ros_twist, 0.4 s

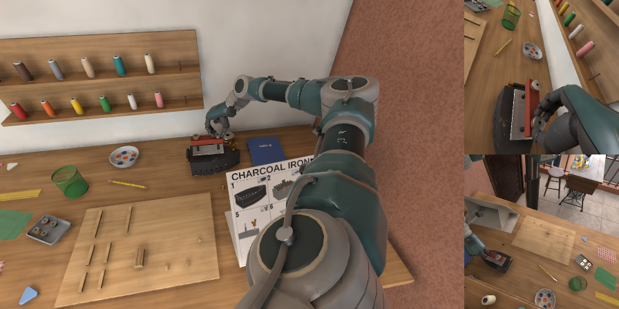R 464 -603 175, -1 0 -100, 98 18 -1, 16, tips 14 33 123, 24 64 125, 5 64 124, -10 42 57, -22 41 51. Base. Head -60 45. Camera 93 -77 704, 36 -61 -71, -86 -51 0

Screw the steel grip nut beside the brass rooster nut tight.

twist: {linear: {x: -0.001, y: 0.001, z: 0.001}, angular: {x: -0.01, y: 0.03, z: -1.07}}
gripper: {position: 0.002}
thumb: {thumb_x: 0.000, thumb_y: 0.000, thumb_z: 0.000}
index: {index_x: 0.000, index_y: 0.000, index_z: 0.000}
middle: {middle_x: 0.000, middle_y: 0.000, middle_z: 0.000}
ring: {ring_x: -0.002, ring_y: 0.002, ring_z: -0.002}
little: {little_x: 0.000, little_y: 0.000, little_z: 0.000}
cmd_vel: {linear: {x: 0.000, y: 0.000}, angular: {z: 0.000}}
head: {pan: 0.00, tilt: 0.00}
